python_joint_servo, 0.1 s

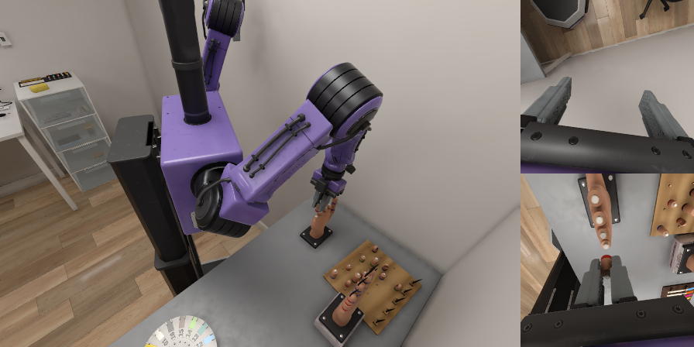R joints 141 6 30 114 134 59 6, 389 -111 204, -19 -9 -98, 42 -91 0, 15. L joints 161 -17 -82 92 67 -128 -32, 249 500 597, 0 0 -100, 0 100 0, 94. Torso joints 786. Base. Camera 45 -566 816, 22 72 -66, 96 -28 1
right.servo_j([2.468, 0.100, 0.521, 1.987, 2.344, 1.029, 0.099])
right.gripper.move(0.015)
left.servo_j([2.806, -0.300, -1.435, 1.598, 1.176, -2.228, -0.555])
left.gripper.move(0.094)
torso.move(0.786)
base.move(0.000, 0.000, 0.000)

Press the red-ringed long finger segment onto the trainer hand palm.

right.servo_j([2.447, 0.092, 0.515, 1.981, 2.342, 1.010, 0.109])
right.gripper.move(0.000)
